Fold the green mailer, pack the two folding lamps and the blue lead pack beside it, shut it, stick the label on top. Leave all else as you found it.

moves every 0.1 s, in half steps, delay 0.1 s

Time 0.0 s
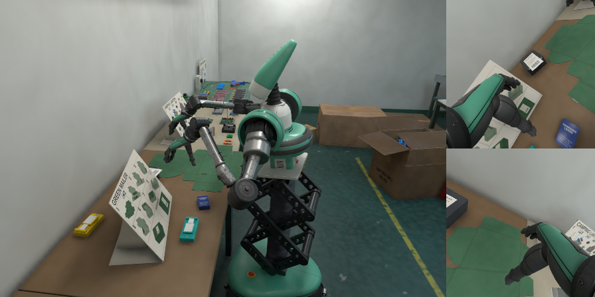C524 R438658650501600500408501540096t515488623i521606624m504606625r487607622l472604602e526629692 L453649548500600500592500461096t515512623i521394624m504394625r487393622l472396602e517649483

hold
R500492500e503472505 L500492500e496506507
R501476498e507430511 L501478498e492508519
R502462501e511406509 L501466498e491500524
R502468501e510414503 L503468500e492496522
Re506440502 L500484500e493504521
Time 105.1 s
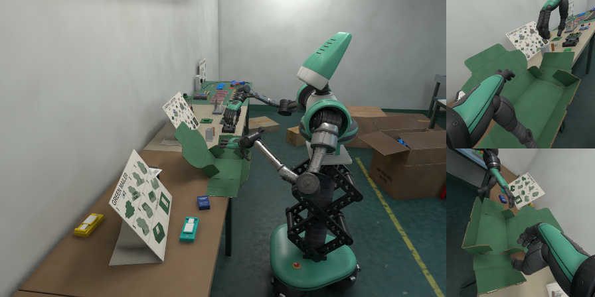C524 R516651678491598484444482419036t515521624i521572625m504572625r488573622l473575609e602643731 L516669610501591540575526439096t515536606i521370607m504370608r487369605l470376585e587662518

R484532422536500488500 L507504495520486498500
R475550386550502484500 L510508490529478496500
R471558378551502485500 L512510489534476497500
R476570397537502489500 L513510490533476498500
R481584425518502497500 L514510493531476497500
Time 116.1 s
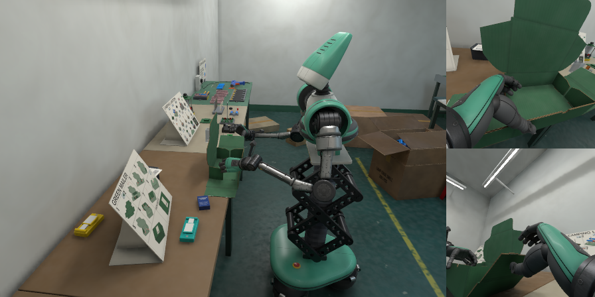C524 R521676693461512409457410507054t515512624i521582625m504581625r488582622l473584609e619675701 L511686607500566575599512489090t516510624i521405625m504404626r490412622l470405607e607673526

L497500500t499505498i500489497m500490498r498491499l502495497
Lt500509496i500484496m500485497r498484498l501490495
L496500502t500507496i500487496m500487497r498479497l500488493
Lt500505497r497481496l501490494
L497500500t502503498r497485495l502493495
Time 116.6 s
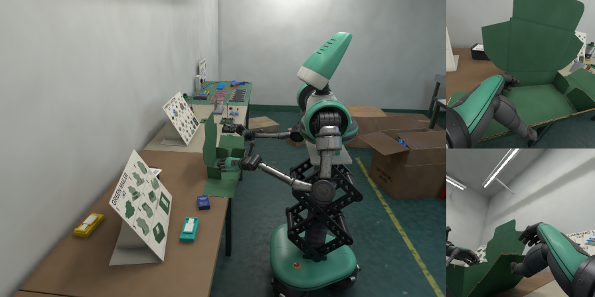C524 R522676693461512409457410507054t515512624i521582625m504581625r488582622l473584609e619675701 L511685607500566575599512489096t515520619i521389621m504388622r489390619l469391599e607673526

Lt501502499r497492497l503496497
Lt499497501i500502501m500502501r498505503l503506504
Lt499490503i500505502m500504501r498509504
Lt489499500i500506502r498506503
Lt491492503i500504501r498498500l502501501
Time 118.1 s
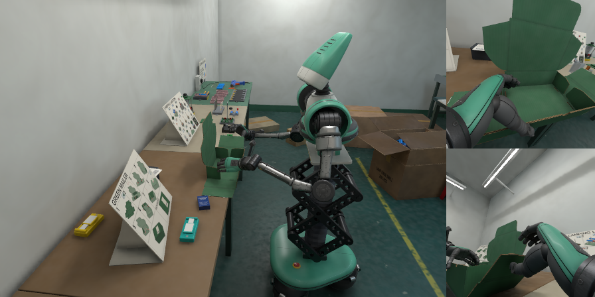C524 R521676693461512409457410507054t515512624i521582625m504581625r488582622l473584609e619675701 L510685607500566575599512489096t511512622i521394622m504391623r490387619l470390599e607673526

Lt504483503
Lt503487502
Lt500496500r497498499l503502501
Lt498500500r497498499
Lt498501500r498498499
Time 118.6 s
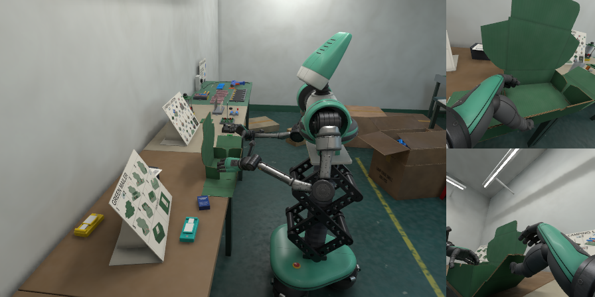C524 R521676694461512409457410507054t515512624i521582625m504581625r488582622l473584609e619675701 L510686607500566575599512489093t514500624i521394622m504391623r489386618l471390599e606673526

Lr498497499l502501500
hold
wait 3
L501500498
hold
L501500498
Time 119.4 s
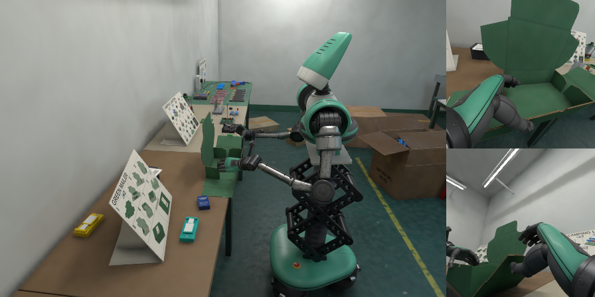C524 R521676694461512409457410507054t515512624i521582625m504581625r488582622l473584609e619675701 L510686607500566575599512489094t513502624i521394622m504391623r489384618l471390598e607673526

hold
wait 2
R499496494
R496480473500502500500
R491462448500504500500
R485458430
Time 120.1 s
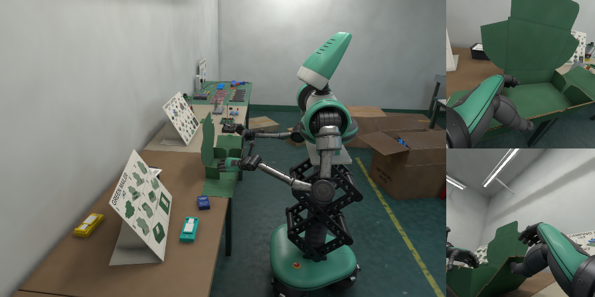C524 R520672688459512409457410507054t515512624i521582625m504581625r488582622l473584609e622677699 L511686607500566575599512489094t513502624i521394622m504391623r489384618l471390598e607673526

R483466426500502500500 L500502500
R481478425e504510473 L500502500
R483488426e502510473
R485500428e499510470
R484512435e494508469
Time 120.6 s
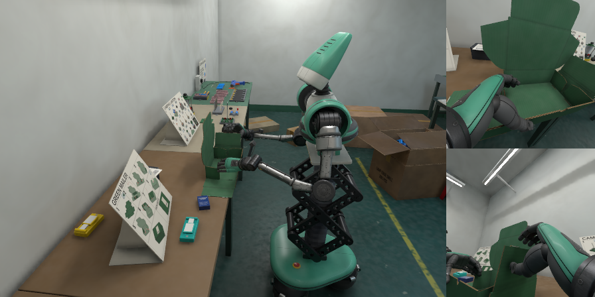C524 R516667669459512410457410508054t515512624i521582625m504581625r488582622l473584609e622679691 L511686606500566575599512489094t513502624i521394622m504391623r489384618l471390598e607673526

R486532457e488504477
R487550481502500501500e482500488 L500502500
R487558497512498502500t500498501
R484556500524496502500 Lt501496500
R485540493536492501500t499493501 Lt502493501
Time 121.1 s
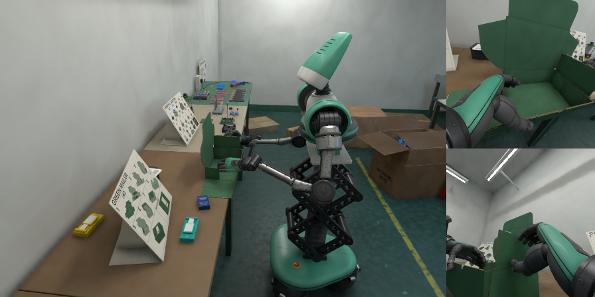C524 R512678665460518410458409500042t521524623i521582625m504581625r488582622l473584609e618679690 L511686607500566575599512489093t513501624i521394622m504391623r488383617l472390598e607673526

R486530486546488501500t493485501 Lt503491501
R486510486549486504500i500499500 L497502500
R487506487550484502500t499499500i500498501 Lt501495500r498500500
R487504487551484501500t500502500i500497501
R485506487552482499500i500495501
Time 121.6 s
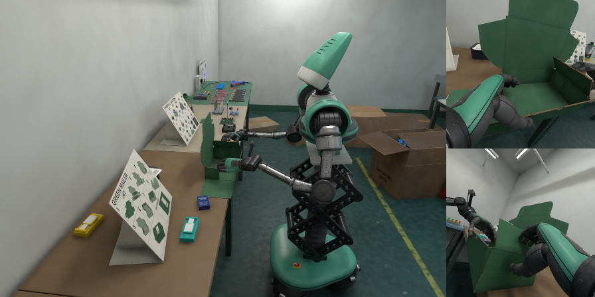C524 R510683662471554421462418458057t515511625i521584626m504581625r488582622l473584609e611674701 L511686606500566575599512489088t514496625i521394622m504391623r488383617l472390598e607673526

R483508486551482498500m500501501
R483508486551484498500i500497500
R486508486551484498500i500498499
R486510486550484500500i500499499 L498504499
R486510483550482500500e452462520
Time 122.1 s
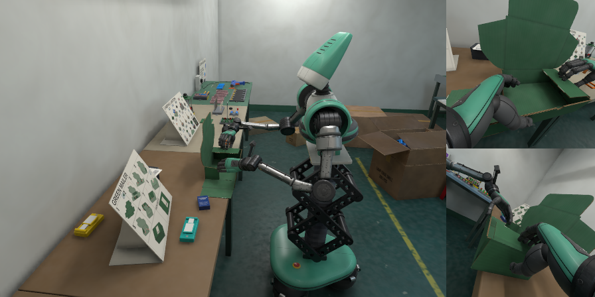C524 R506686659482584449471446421054t515512625i521579625m504582625r488582622l473584609e600665709 L511686606500566575599512489087t514495624i521394622m504391623r488383617l472390598e607673526

R486512483551482498500i500501500m500499500
R487514484551484498500i500501500 Lt500499500
R487516484551484498500i500501500
R487514484550482500500
R487512487547484500500m501499500 L499504502
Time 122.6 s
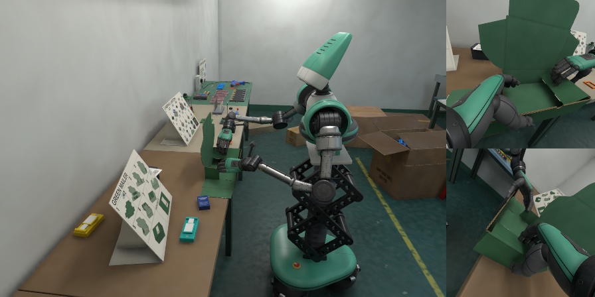C524 R503690657489599489485487402055t515512625i521581625m504582625r488582622l473584609e587656710 L511686606500566575599513489086t515494624i521394622m504391623r488383618l472390598e607673526

R492508491531490500500 Lt500499500
Rm500499500
Ri500500501m500499500 Lr498499499
hold
Rt500501500m500499500r500499500l500498500
